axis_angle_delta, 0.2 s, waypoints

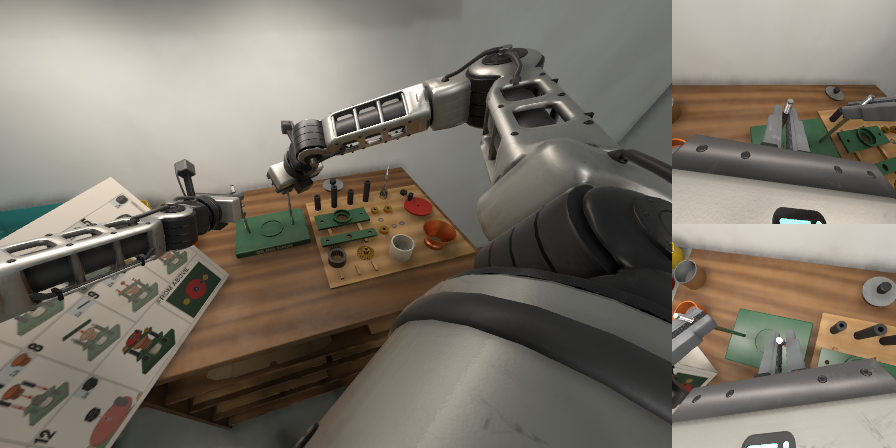R 541 -306 151, 61 -3 -79, -5 -100 0, 8. L 597 -197 153, 61 -69 -39, -75 -66 0, 8. Base. Head -44 44. Camera 103 -59 497, 51 -50 -70, -70 -72 0

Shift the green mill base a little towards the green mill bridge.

right position: -0.4 0.1 0.3; rotation: -0.10 -0.63 0.77 0.9; gripper: 0.0
left position: -0.2 0.3 0.4; rotation: -0.62 -0.42 0.66 1.2; gripper: 0.0
base: 0.0 0.0 0.0
